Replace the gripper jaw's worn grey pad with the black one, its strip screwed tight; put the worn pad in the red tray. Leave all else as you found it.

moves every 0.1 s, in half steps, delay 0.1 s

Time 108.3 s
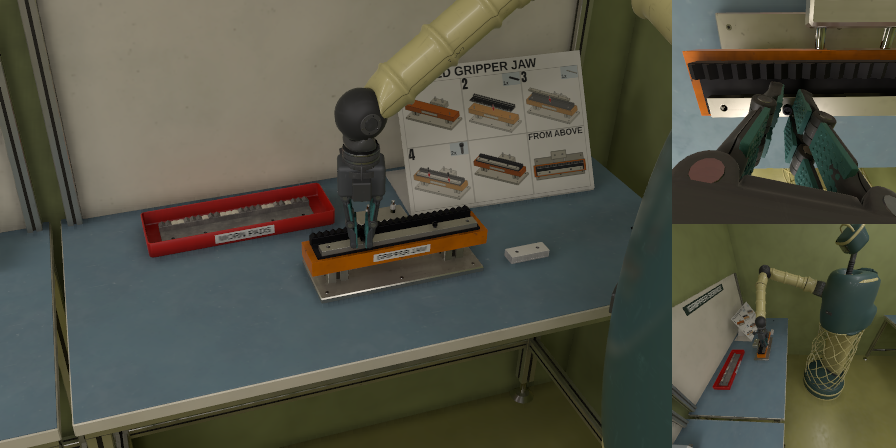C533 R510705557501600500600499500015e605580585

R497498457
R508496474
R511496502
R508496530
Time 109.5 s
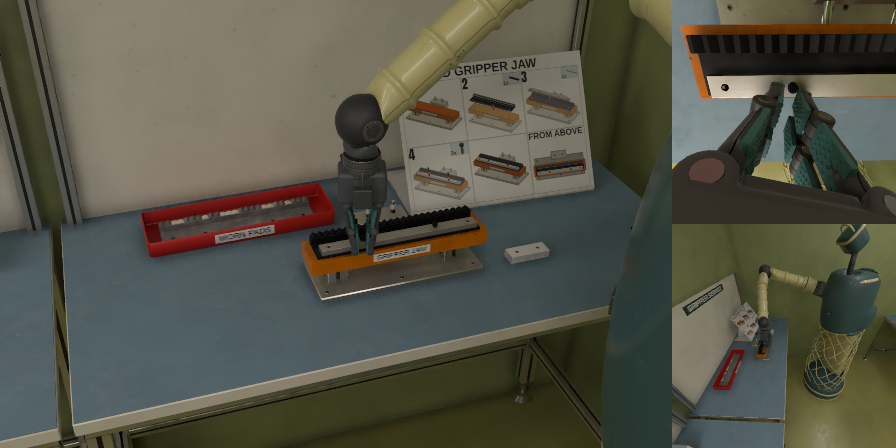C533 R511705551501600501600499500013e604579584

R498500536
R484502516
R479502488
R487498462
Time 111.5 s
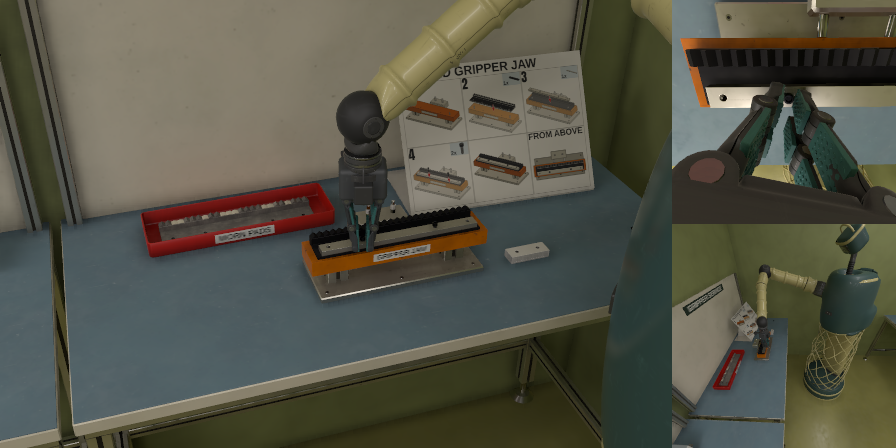C533 R511705554500600500600500500013e605579584

hold
hold
R497500501500498500500
R498500508500490500500
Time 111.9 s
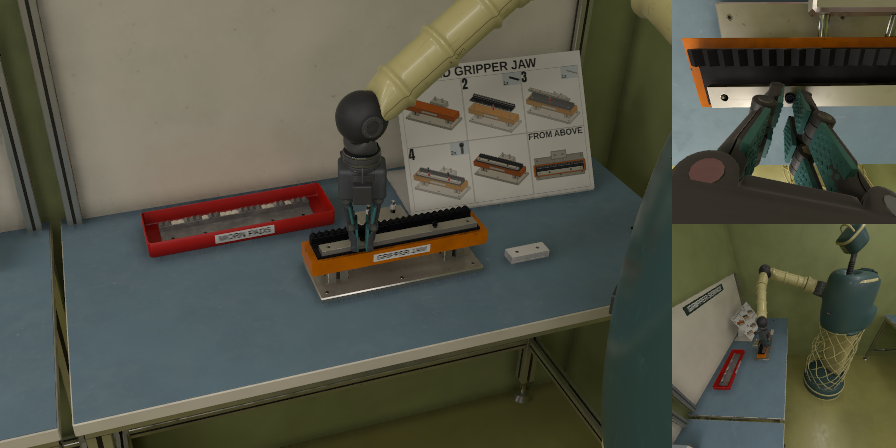C533 R511705554500600500600500500013e605579584

R496500511499482502500
R495500493499478502500
R497500473500476500500
R508500474502474501500
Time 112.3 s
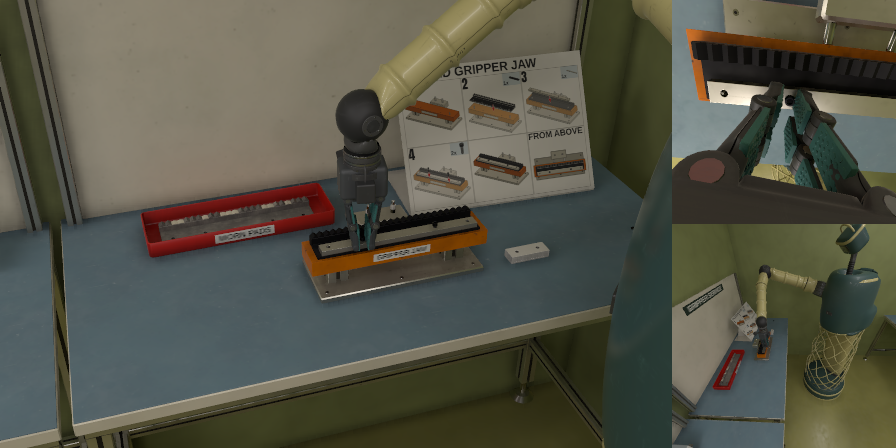C533 R511704554501600500599499513014e605580584

R515500490501476503500
R509498517499476502500
R497500537498476499500
R485502526498478499500
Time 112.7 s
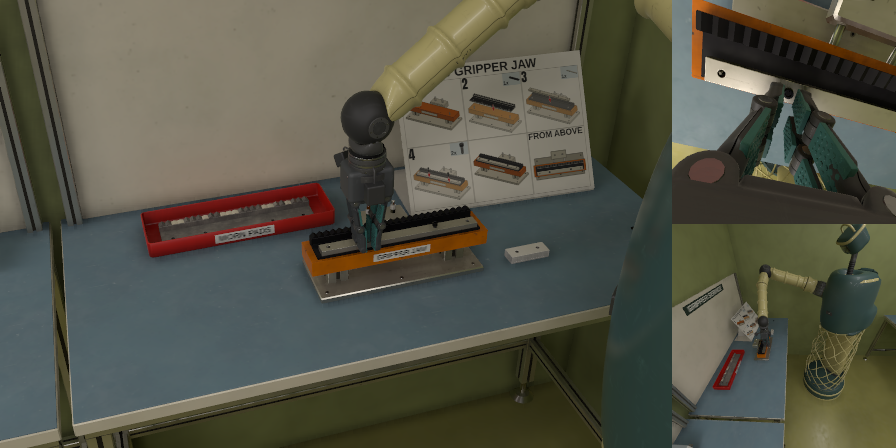C533 R513704554500600500595500531013e607579585

R482502499500478500500
R496498475502476501500
R513496461499476502500e503504502
R523496467497476501500e519504506
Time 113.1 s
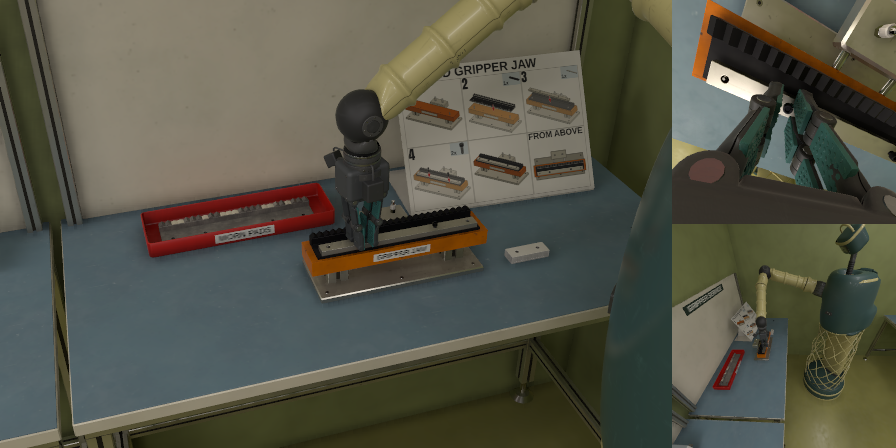C533 R512705555501600501588499547015e606581585

R519496495499476502500e526504508
R501498522500478500500
R484500532498480499500
R476500518498488499500
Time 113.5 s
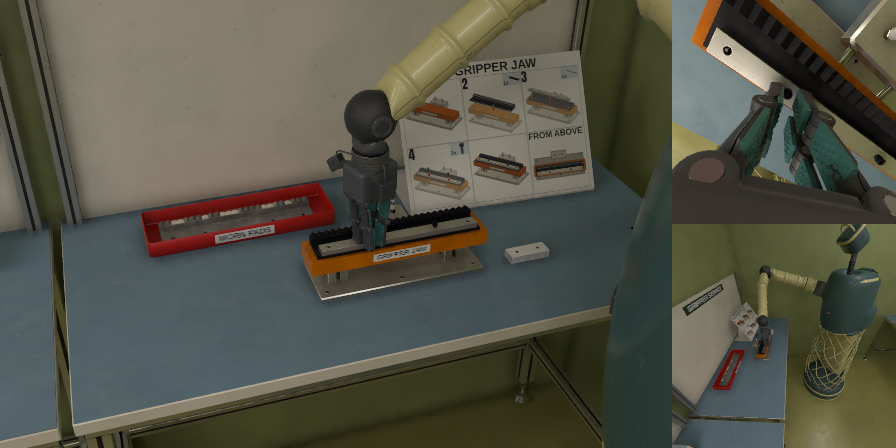C533 R513704555500600500579500562013e609581586

R480500495500496500500
R502500473
R523498465
R533500471
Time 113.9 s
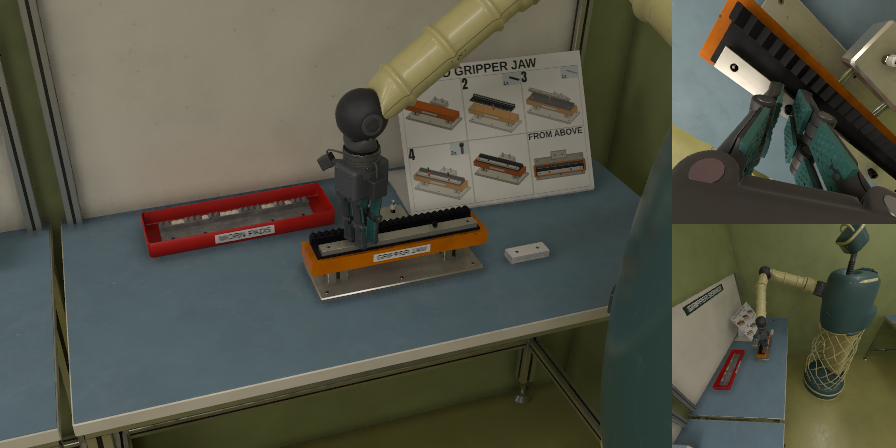C533 R511705556500600501577500564015e607582586

R526498487
R504498509
R490502517
R489504512
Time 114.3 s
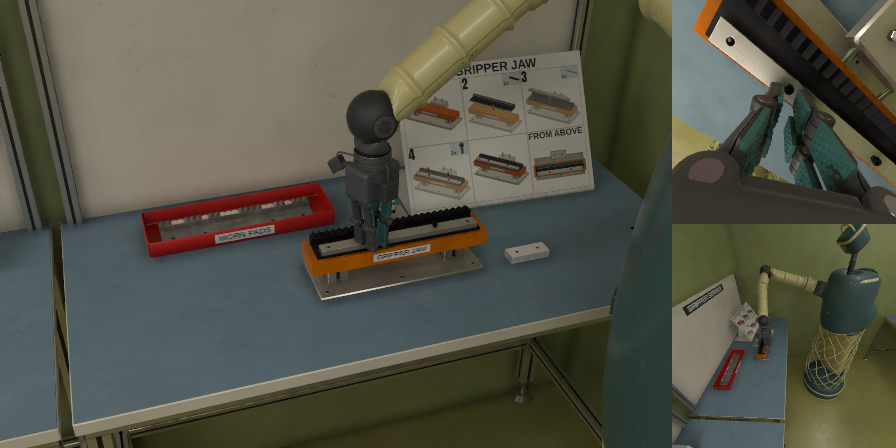C533 R514704554500600500576500564013e610581586

R491502499500500500500
R494500494500500500487
R496500495
hold
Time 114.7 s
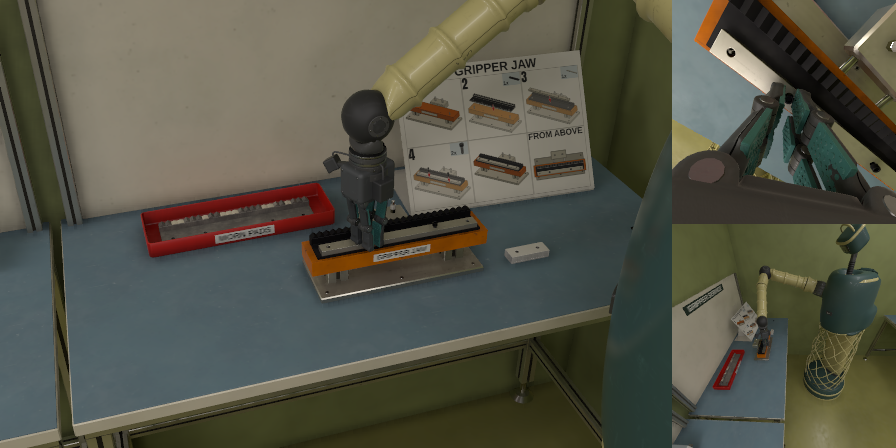C533 R513705555501600500577500564009e609582586

hold
R497500498500508500500
R495500497500524500500
R493500496502534501500
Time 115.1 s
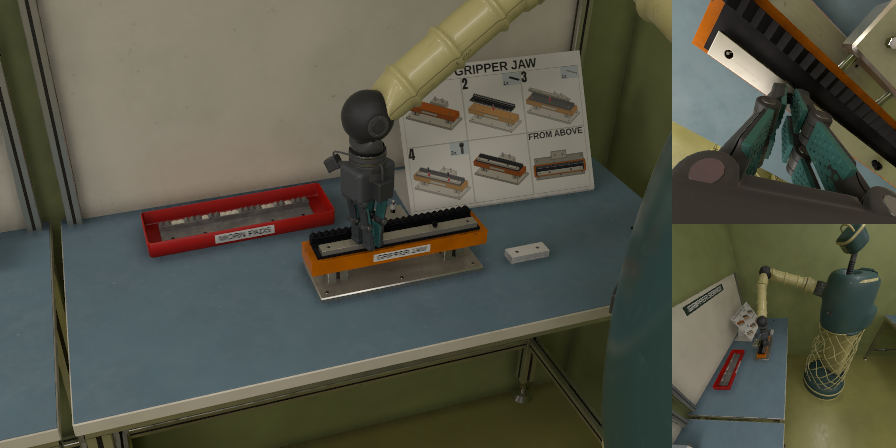C533 R513705555501600500580500560008e608582586

R491500495502538501500
R491500495499538502500
R491500495499538502500
R491500495499540502500
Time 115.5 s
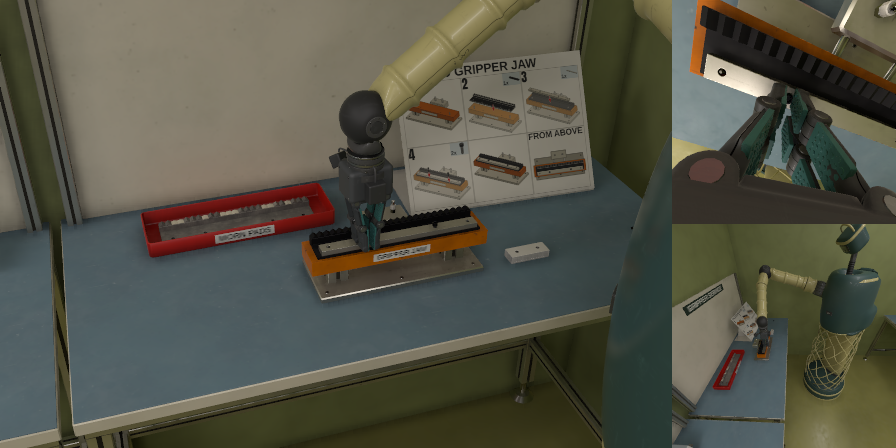C533 R512705554501600500593499536008e607580585

R490500497500540500500e494502499
R490500497502538501500
R490500497501538503500
R490500497499530502500
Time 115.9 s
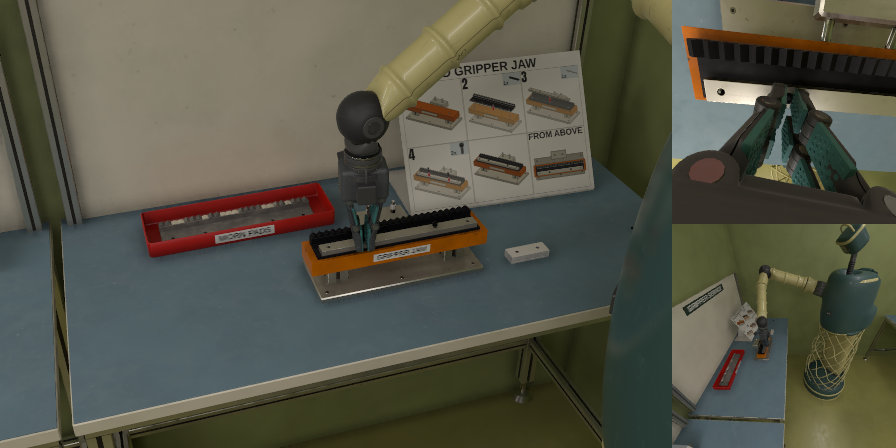C533 R511705554501600500600499507008e605580585

hold
hold
R495500497501502503500
hold
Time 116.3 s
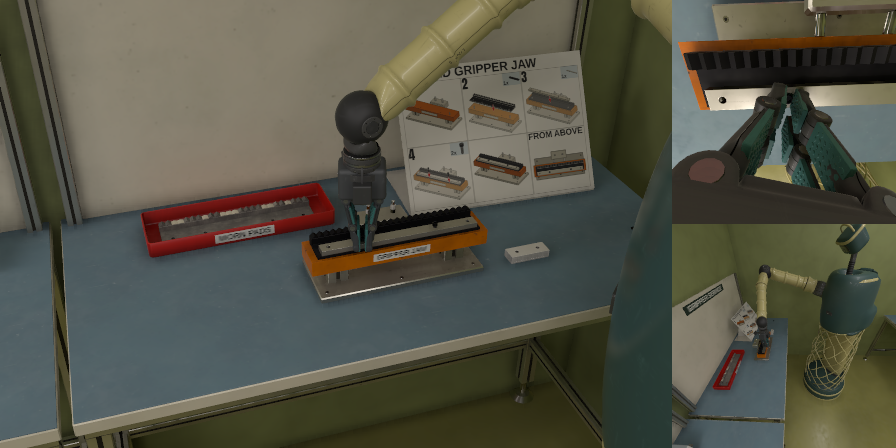C533 R511705554501600500600499497008e605579584

hold
hold
R492500498499516502500
R490500497499532502500
R489500498499536502500
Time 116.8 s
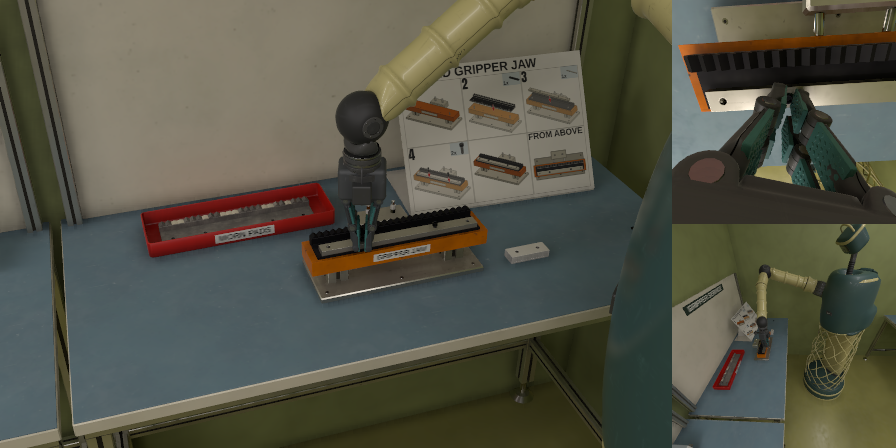C533 R511705554501600500600499492008e604579584

R489500498499538502500
R489500498501540503500
R488500500502538501500
R488500500500538500500
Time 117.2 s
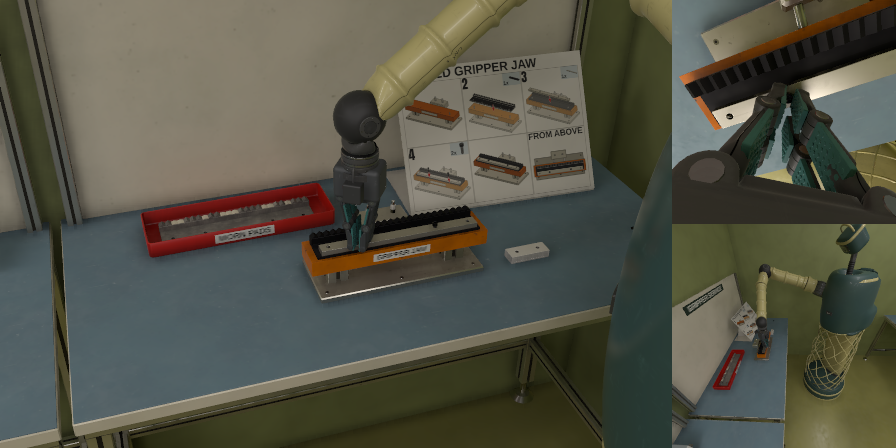C533 R510705554501600500593499464009e603578583

R490500501499536502500
R490500501501522503500
R493500500501508503500
hold
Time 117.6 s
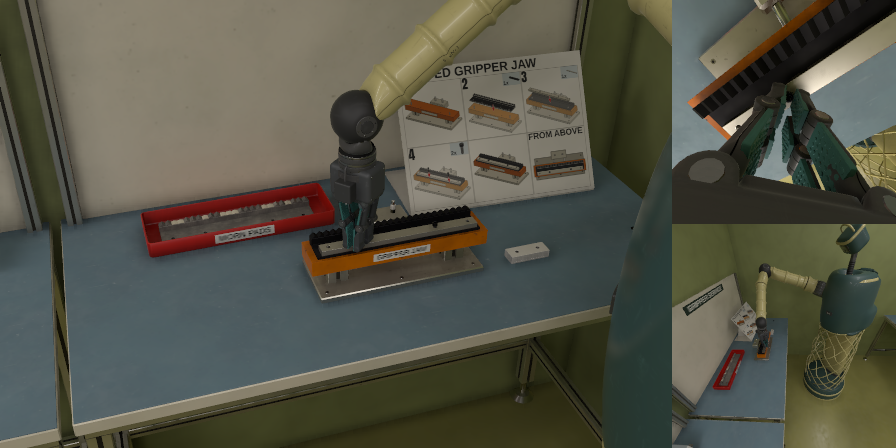C533 R509705554501600500583499444009e601577582

hold
R496500500501500503511
hold
R496500500
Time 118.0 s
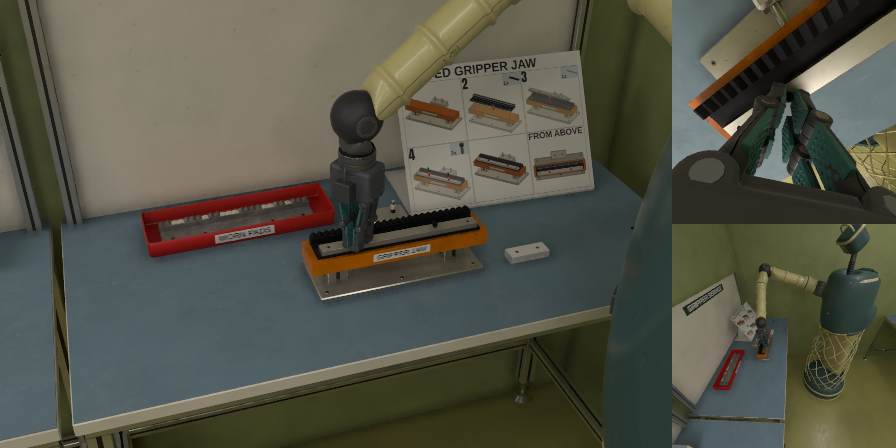C533 R509705555501600500582499443011e601576582

hold
R501492498500500500506
R501482498
R508470502500496500500
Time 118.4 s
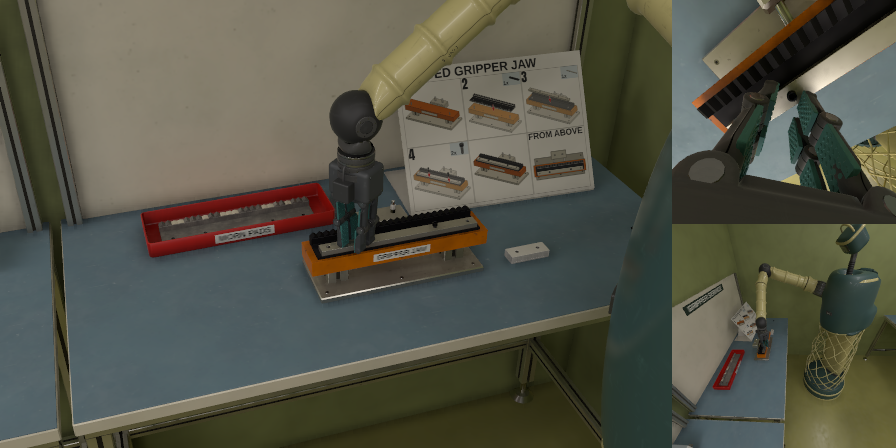C533 R508704555500600500582500443026e601576582

R522464506500490500500
R542470511500480500500
R561486514500470500500
R571498518500466500500e579512520
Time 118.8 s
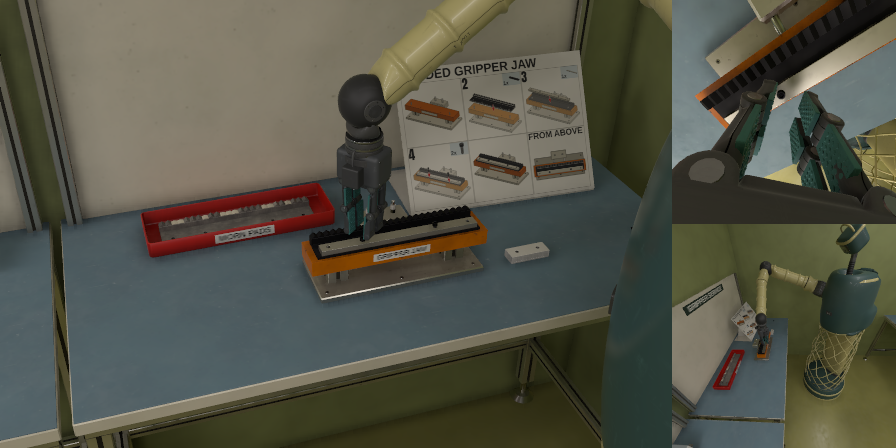C533 R513698556500600500587500450026e609573583

R574498520500464500500
R577498519499462497500
R573498517501462498500
R569500517500466500500
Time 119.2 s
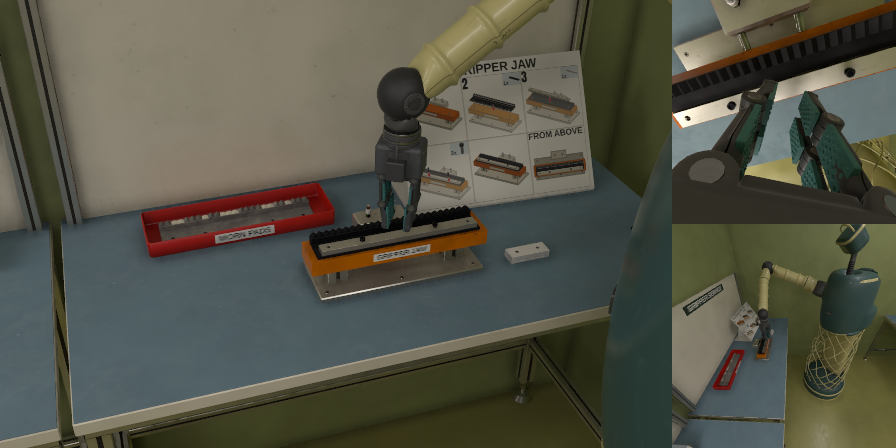C533 R529697560500600500597500475026e627575587

R566502517500468500500
R552514514501474498500
R527530506499488497500
R505536499499496497500
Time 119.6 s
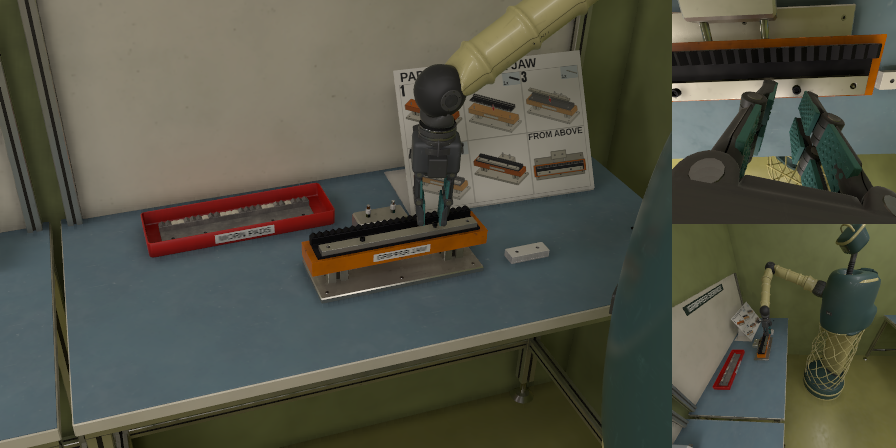C533 R543699564499600500600501499026e643579589

R498532499
R501520498
hold
hold
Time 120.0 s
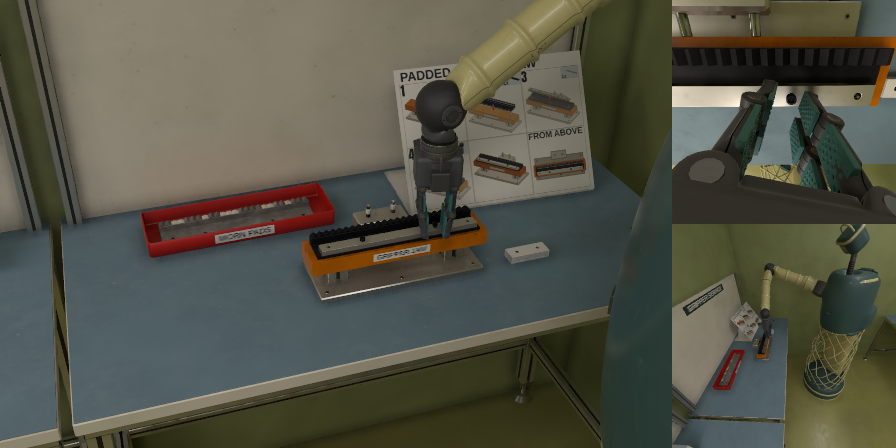C533 R544705564500600500600500501026e641581589

R498502499
hold
R498500499500500500486
R497498501
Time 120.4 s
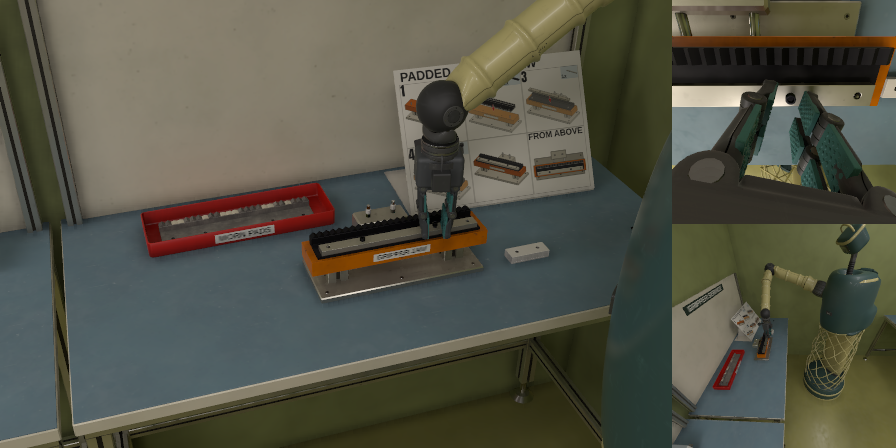C533 R544705564500600500600500500026e641581589

R497496505
R497496512
R491496504
R488498481
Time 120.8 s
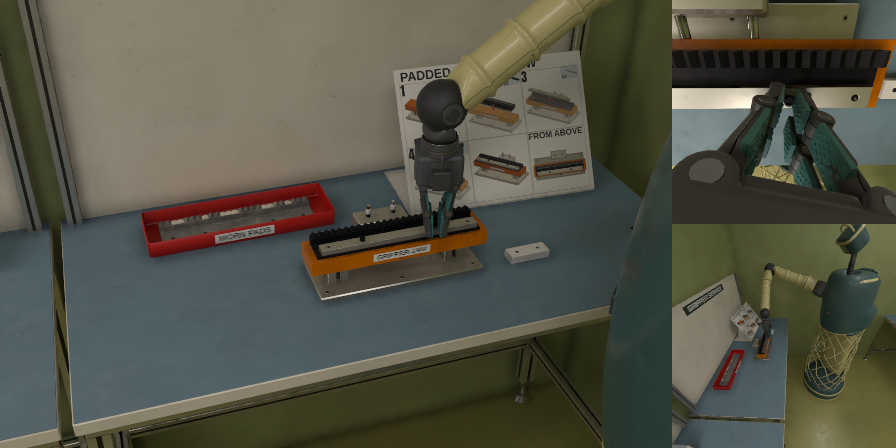C533 R544705565500600500600500500013e641581589

R492498470
R505496480
R511496502
R509498528
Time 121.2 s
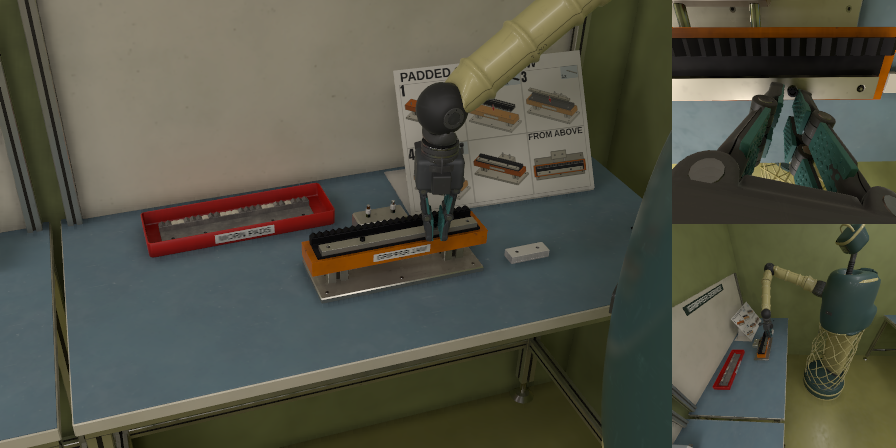C533 R544705562501600500600499500012e640580589

R498500536
R484502521
R479500492
R486498464e481502501
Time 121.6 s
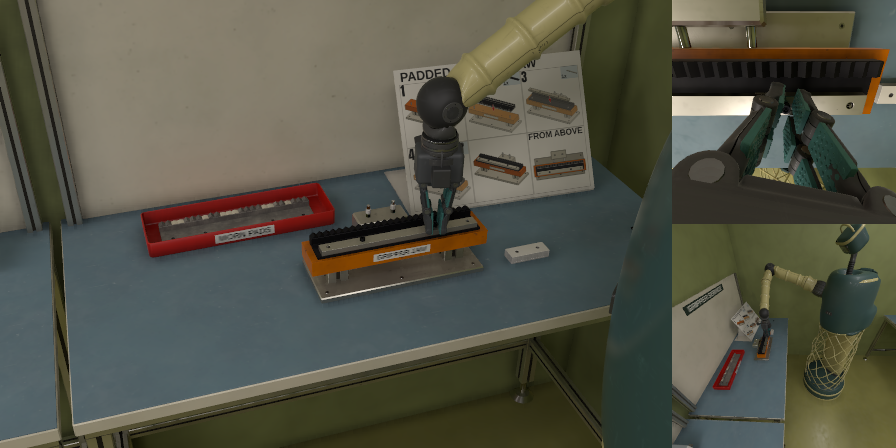C533 R544705567501600500600499501013e641581589

R497496457e493504500
R506496469
R507496495
R507498525
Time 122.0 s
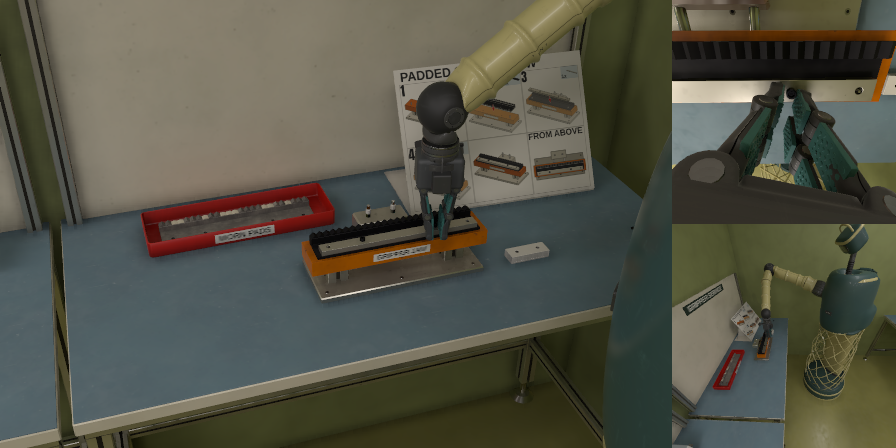C533 R544705562500600500600500500012e640581589

R500500537
R489502524
R481500493
R487498462
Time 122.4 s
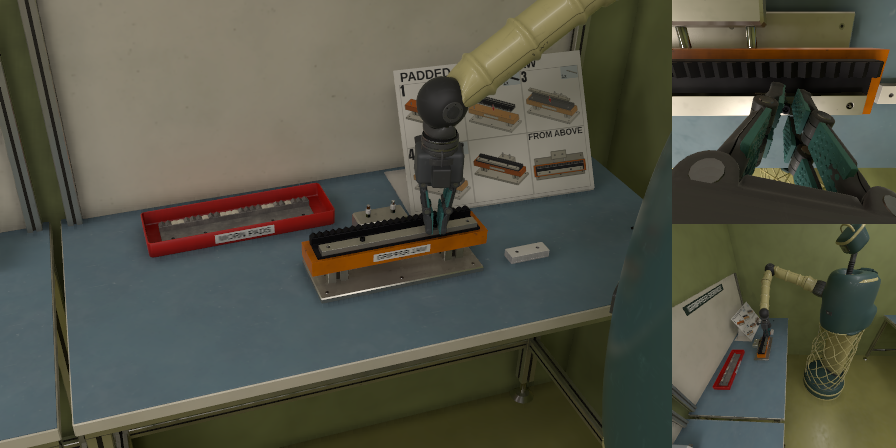C533 R544705567500600500600500501012e642581590

R497498452
R507496456
R508496486
R504498521
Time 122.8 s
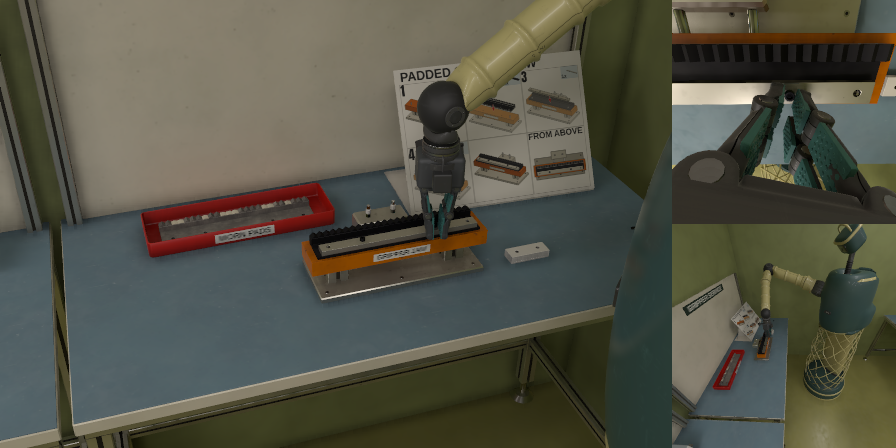C533 R545705563500600500600500500012e638580589

R497500533
R487502523
R485502503
R487502479
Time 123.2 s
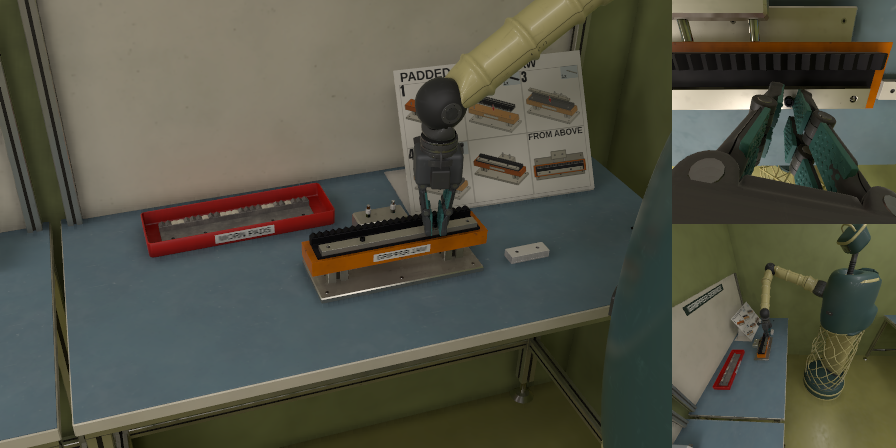C533 R544704566501600500600499500014e641581589

R494502466
R507504472
R510502494
R507500525
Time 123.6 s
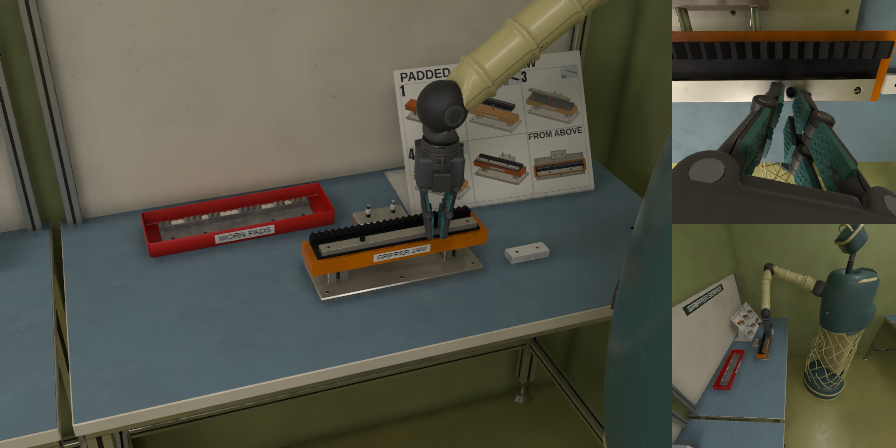C533 R545705562500600500600500500012e639580589

R497500533
R487502523
R483502497
R486502469
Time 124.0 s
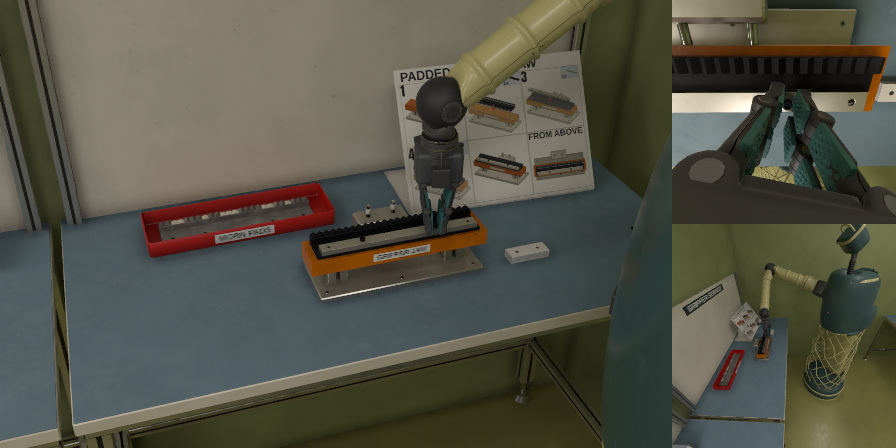C533 R544704567501600500600499501013e641581589

R494502458
R506502469
R510502490
R507500511
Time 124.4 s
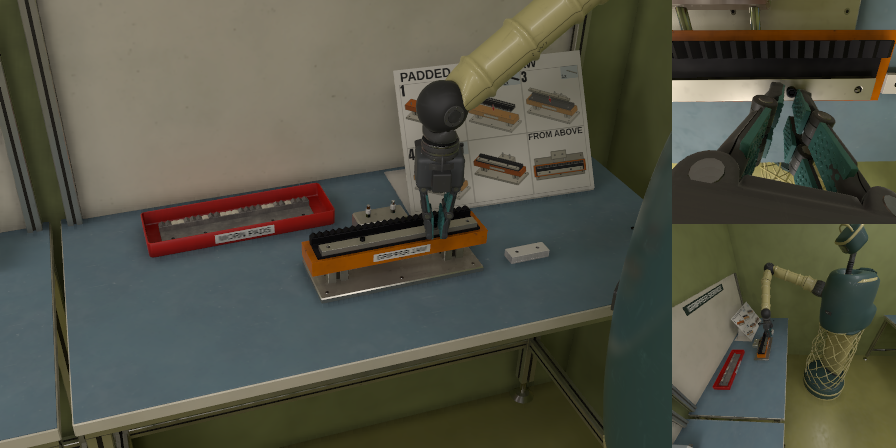C533 R545705562501600500600499500012e639579589

R501500519
R495502513
R492500502
hold
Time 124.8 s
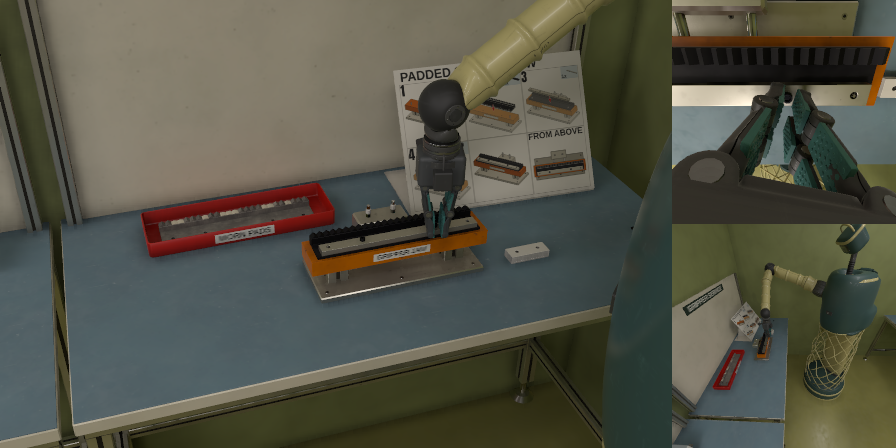C533 R545705565500600500600500501012e641580589

hold
R496498495
hold
hold
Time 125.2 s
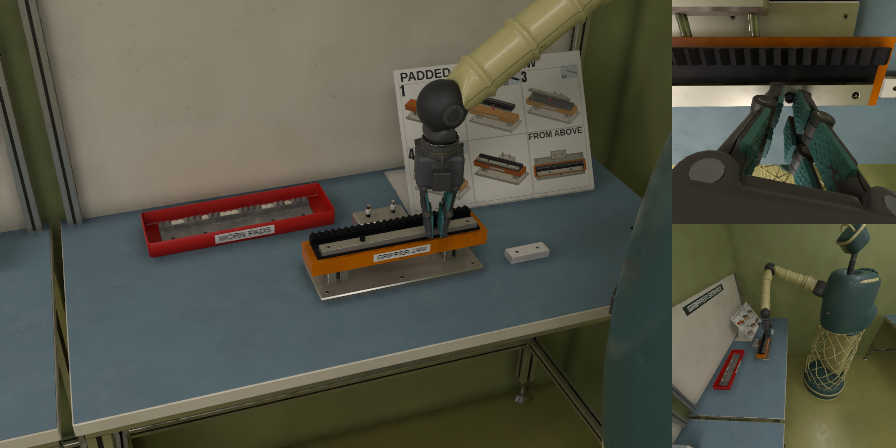C533 R544705564500600500600500500013e641580589

R495500509
R493498512
R490498494e499502502
R488498472
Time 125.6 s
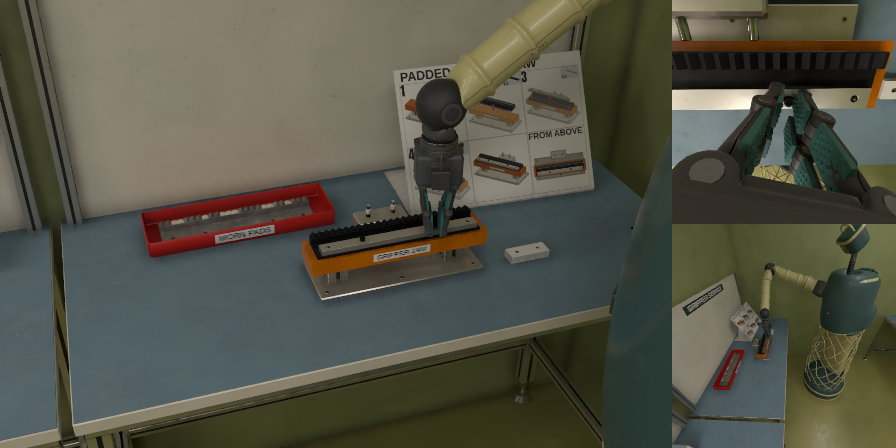C533 R544705565501600500600499500013e641580589

R500498472
R509498489
R510498515
R503498534
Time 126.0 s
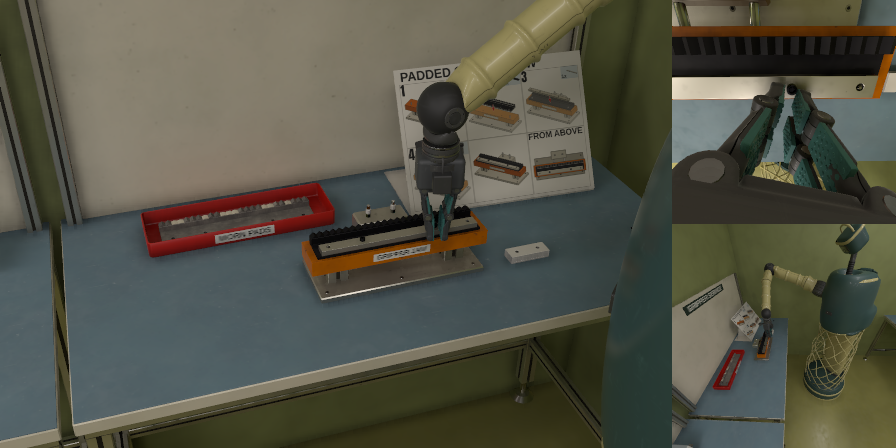C533 R545705562501600500600499500012e641580589

R492502530
R479502509
R482498478
R491496456
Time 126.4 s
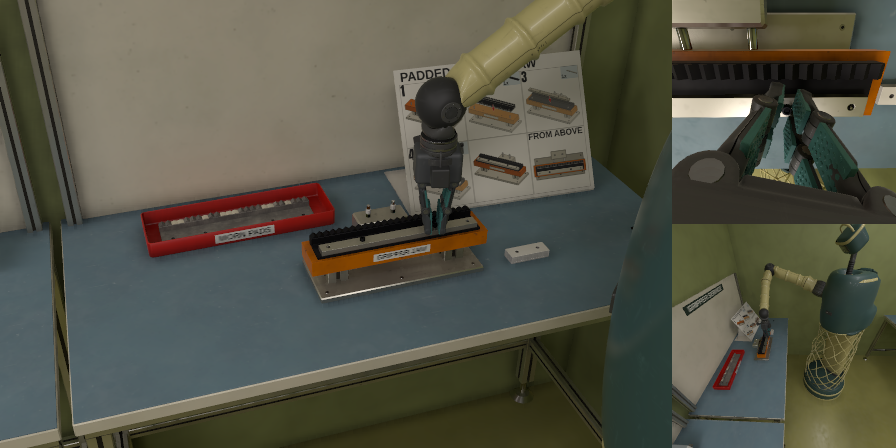C533 R544705567501600500600499500014e641581589

R504496454
R508496474
R507498508
R503500534
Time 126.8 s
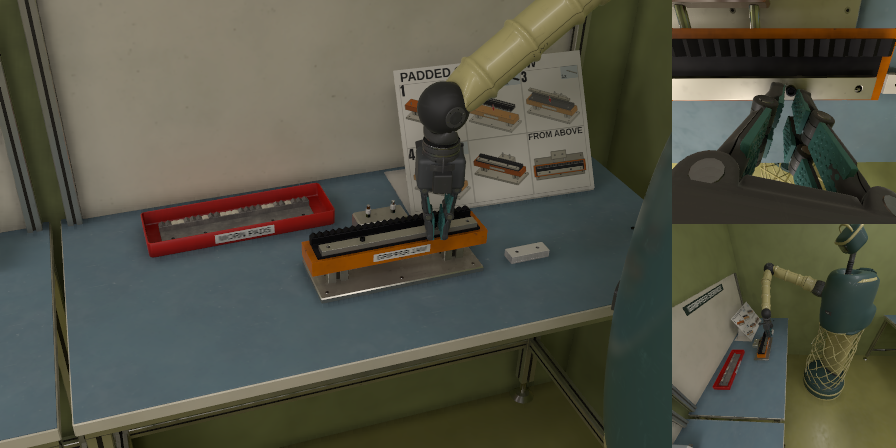C533 R545705562500600500600500501012e639579589

R494500531
R486502513
R484502484
R488502461
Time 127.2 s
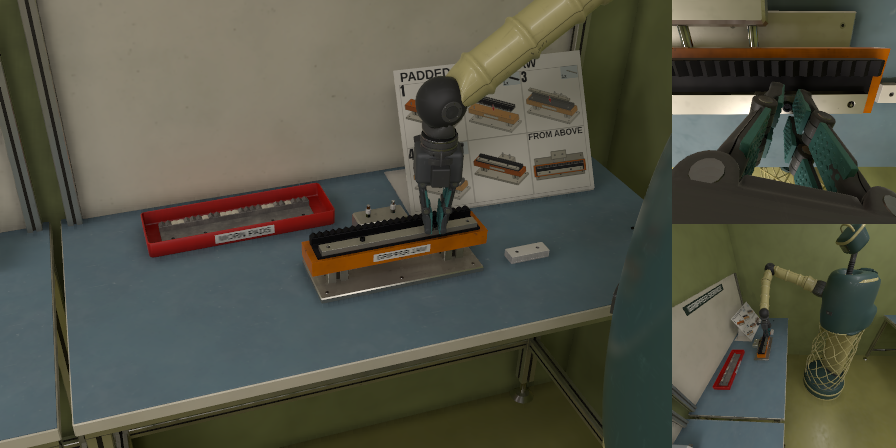C533 R544704567500600500600500500013e641580589

R501502459
R510500478
R509498501
R504500516
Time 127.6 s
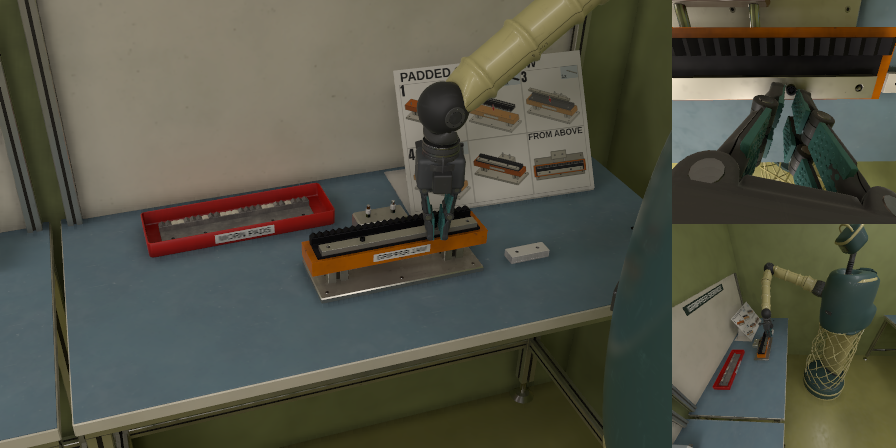C533 R545705562501600500600499500012e639579589

R499502518
R492504509
hold
hold
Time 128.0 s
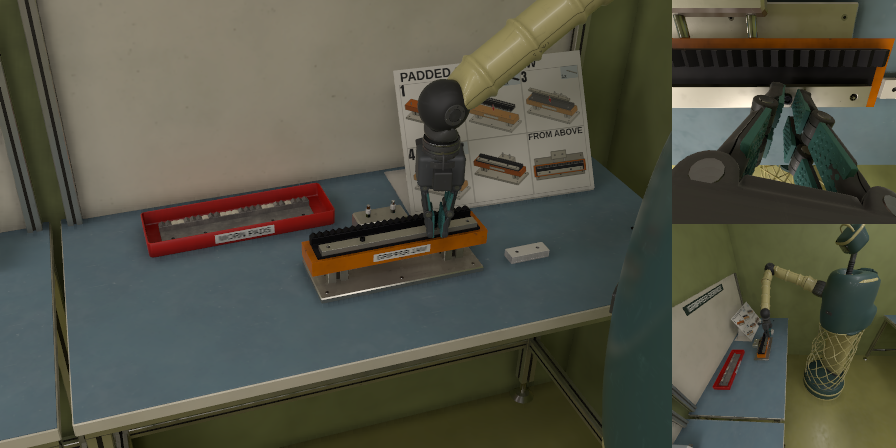C533 R545705565500600500600500501012e641580589

hold
R495496504
R493498512
R490498497
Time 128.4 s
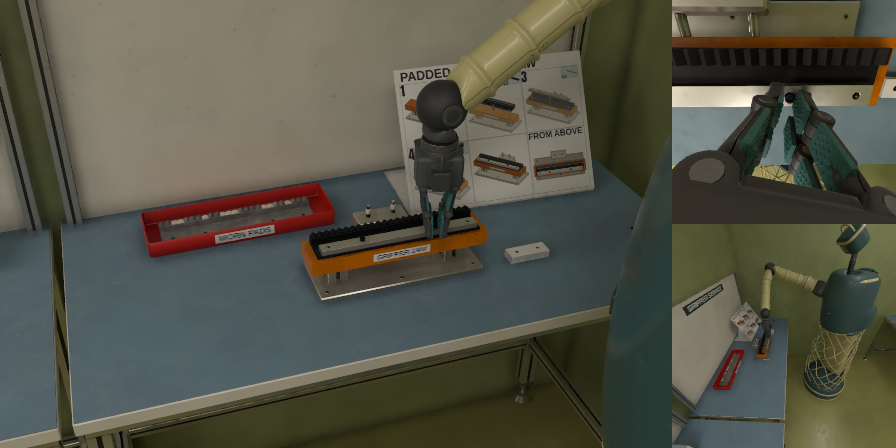C533 R544705564501600500600499500013e640580589

R488496472
R499496469e500502500
R508496486
R510496515
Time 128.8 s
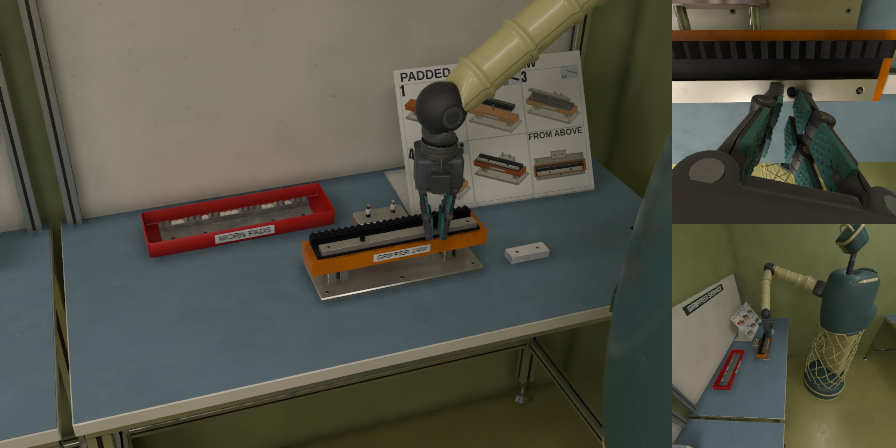C533 R544705562501600500600499500013e639580589

R504500537
R492502530
R480502507
R482498476
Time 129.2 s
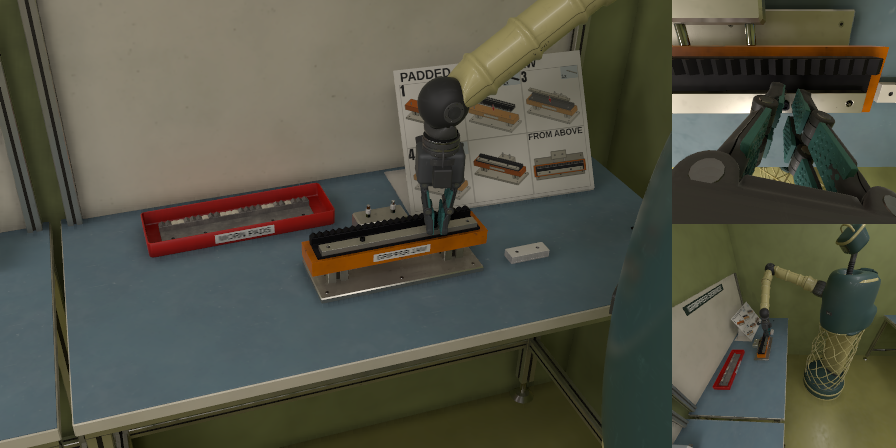C533 R545705567500600500600500501012e642581589

R491498456
R503500458
R508500482
R508500502
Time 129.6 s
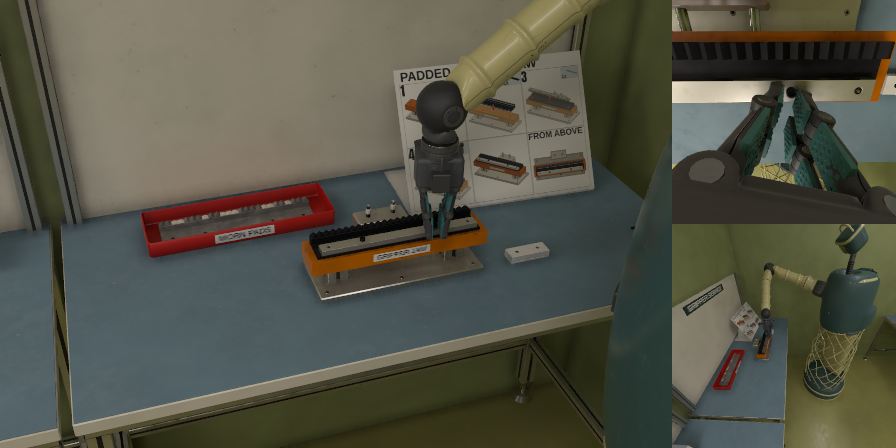C533 R544705562501600501600499500012e639579589

R506498517
R499500518
R492502507
R490500497
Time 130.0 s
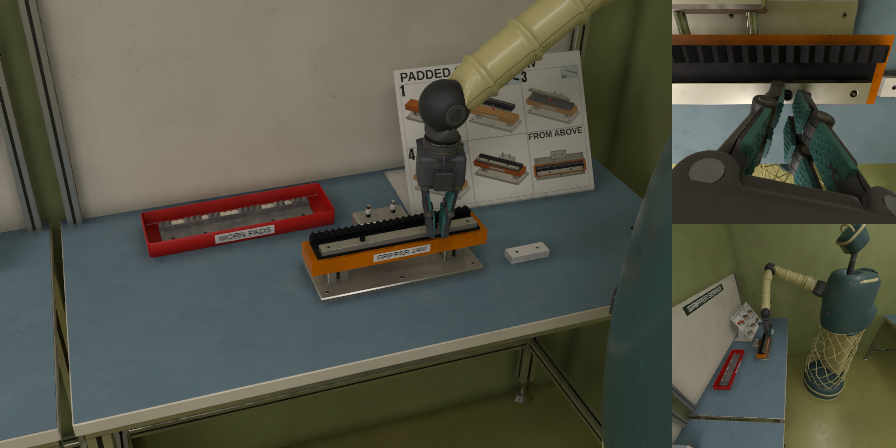C533 R545705564500600500600500501012e641580589

hold
hold
hold
R497498510499490502500
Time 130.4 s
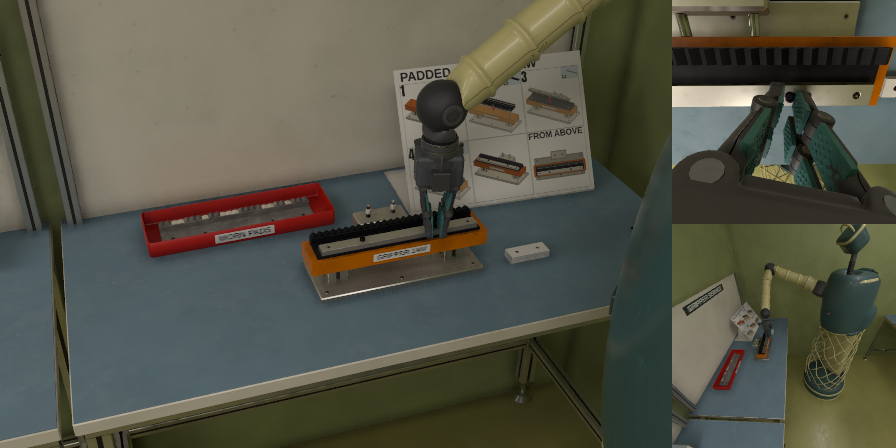C533 R544705564500600500600500500012e640580589

R495498513500480500500
R495500493500478500500
R495500472500478500500
R508500474501476503500
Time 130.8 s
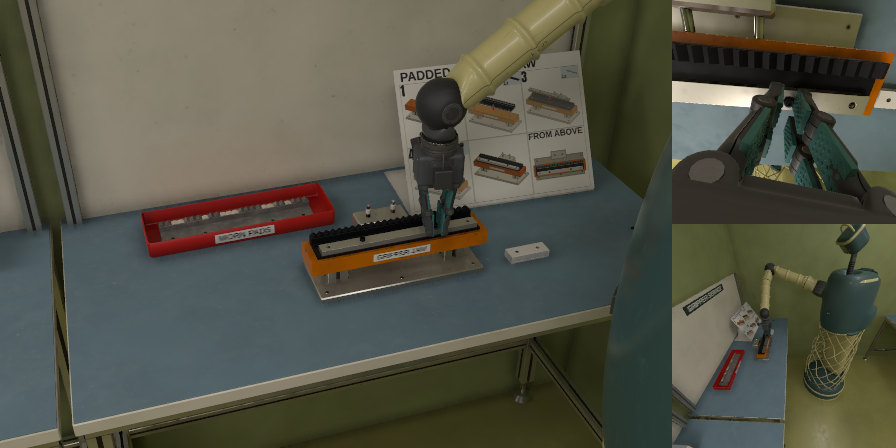C533 R544705565501600500599499511014e641580589

R514498492501474503500
R509498517500476500500
R495500536500476500500
R485502526500478500500
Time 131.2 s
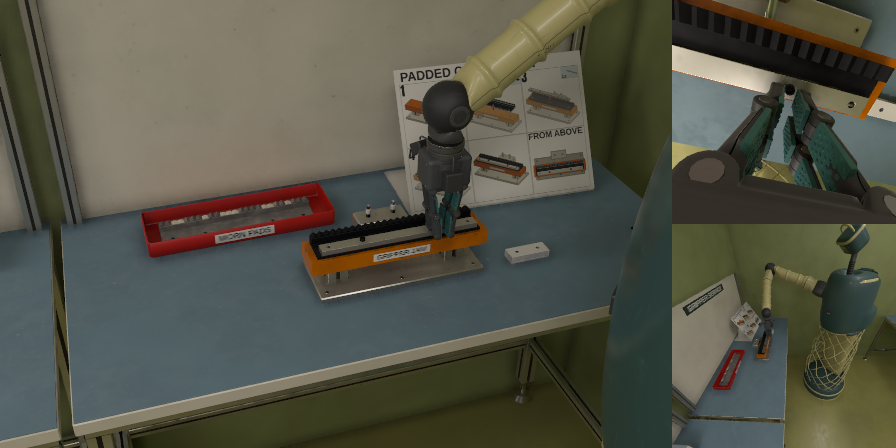C533 R546704564500600500596500529012e643581589

R481500501500478500500
R496498475500476500500
R514496460500476500500
R529498466498476499500
